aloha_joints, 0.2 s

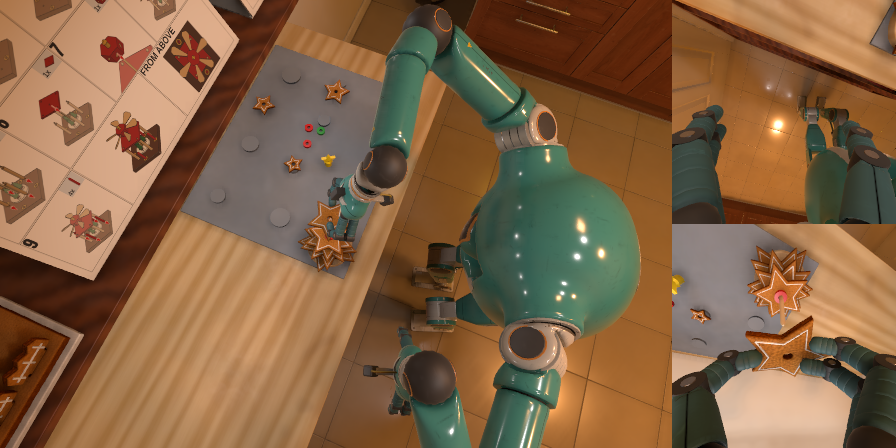R joints 143 53 -85 107 100 -79 -15, 491 -4 243, 37 11 -92, -19 98 4, 41, tips 0 -30 130, 12 32 131, -12 23 129. L joints 79 93 -11 130 -57 114 -22, 325 296 229, 1 1 -100, 0 -100 -1, 126, tips 0 75 145, 12 -74 147, -12 -74 147. Torso joints 397. Base. Camera 468 273 1058, 1 -31 -95, -100 -10 2
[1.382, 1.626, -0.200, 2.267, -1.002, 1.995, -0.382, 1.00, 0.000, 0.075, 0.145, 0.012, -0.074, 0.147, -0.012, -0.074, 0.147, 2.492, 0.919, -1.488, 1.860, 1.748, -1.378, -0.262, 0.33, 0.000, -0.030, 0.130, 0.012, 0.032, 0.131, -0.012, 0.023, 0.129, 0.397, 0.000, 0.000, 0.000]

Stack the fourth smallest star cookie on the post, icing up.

[1.383, 1.625, -0.201, 2.267, -1.002, 1.996, -0.381, 1.00, 0.000, 0.075, 0.145, 0.012, -0.074, 0.147, -0.012, -0.074, 0.147, 2.479, 0.921, -1.494, 1.877, 1.731, -1.367, -0.245, 0.21, 0.000, -0.024, 0.128, 0.012, 0.023, 0.129, -0.012, 0.023, 0.129, 0.397, 0.000, 0.000, 0.000]
